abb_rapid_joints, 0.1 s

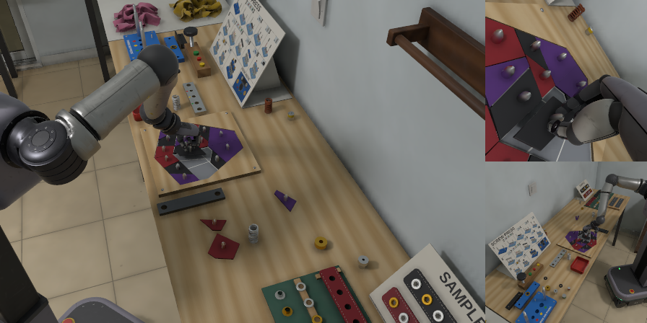R joints 108 12 28 98 61 51 -44, 528 -110 37, 0 0 -100, 83 -56 0, 2, tips 13 28 105, 13 49 106, 6 37 58, -8 35 51. Torso joints 826. Base. Camera -319 -830 1002, 62 39 -68, 52 -85 -1
MoveAbsJ [108.5,11.8,28.0,97.6,61.5,50.9,-44.3], vmax, fine, tool0;
g_MoveTo 2.3;
Set_thumb [12.7,28.4,104.6];
Set_index [13.1,49.4,105.9];
Set_middle [5.6,37.1,58.4];
Set_ring [-8.3,34.6,51.4];
Set_torso [825.9];
Set_base [0.0,0.0,0.0];

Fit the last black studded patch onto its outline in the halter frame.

MoveAbsJ [107.7,11.6,27.9,97.0,60.9,50.7,-43.9], vmax, fine, tool0;
g_MoveTo 0.0;
Set_thumb [12.5,32.5,103.6];
Set_index [13.7,45.3,104.8];
Set_middle [5.6,37.2,57.7];
Set_ring [-8.2,34.6,50.8];
Set_base [0.1,-0.1,0.0];
